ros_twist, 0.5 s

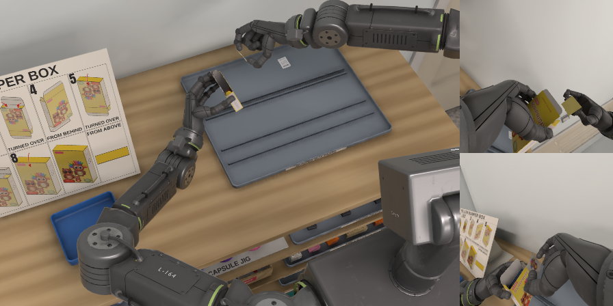R 607 13 255, -7 66 -75, 98 18 7, 15, tips 14 20 91, 14 58 92, 5 37 60, -8 34 53, -18 33 48. L 601 60 184, 5 -93 36, -100 -7 -4, 56, tips 13 -6 105, 18 -74 106, 3 -74 105, -10 -74 102, -23 -71 92. Base. Camera -112 394 1182, 47 -24 -85, -40 -91 3

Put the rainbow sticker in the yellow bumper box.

right_twist: {linear: {x: -0.004, y: 0.032, z: -0.004}, angular: {x: 0.09, y: 0.08, z: -0.08}}
right_gripper: {position: 0.012}
right_thumb: {thumb_x: 0.000, thumb_y: 0.000, thumb_z: 0.000}
right_index: {index_x: 0.000, index_y: 0.000, index_z: 0.000}
right_middle: {middle_x: 0.000, middle_y: 0.000, middle_z: 0.000}
right_ring: {ring_x: 0.000, ring_y: 0.000, ring_z: 0.000}
right_little: {little_x: 0.000, little_y: 0.000, little_z: 0.000}
left_twist: {linear: {x: 0.000, y: 0.001, z: 0.000}, angular: {x: 0.00, y: 0.00, z: 0.00}}
left_gripper: {position: 0.040}
left_thumb: {thumb_x: 0.000, thumb_y: 0.000, thumb_z: 0.000}
left_index: {index_x: 0.000, index_y: 0.000, index_z: 0.000}
left_middle: {middle_x: 0.000, middle_y: 0.000, middle_z: 0.000}
left_ring: {ring_x: 0.000, ring_y: 0.000, ring_z: 0.000}
left_little: {little_x: 0.000, little_y: 0.000, little_z: 0.000}
cmd_vel: {linear: {x: 0.000, y: 0.000}, angular: {z: 0.000}}
